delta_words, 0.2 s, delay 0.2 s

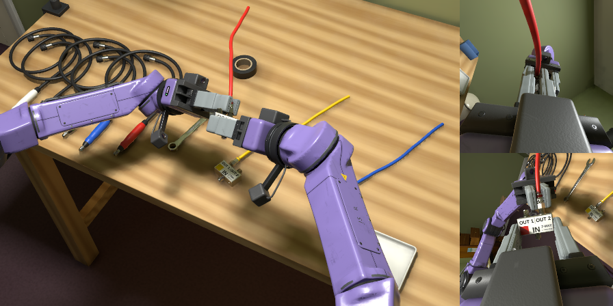R -66 812 682, -67 42 61, 66 71 24, 54. L -67 812 735, 75 -38 -54, -58 -77 -27, 11. Camera 1865, -6 79 61, 100 8 0

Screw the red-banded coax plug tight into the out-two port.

R left 1 up 1 near 1 tipaway 0 close 10 L left 2 up 4 away 4 ccw 7 tipleft 18 open 15
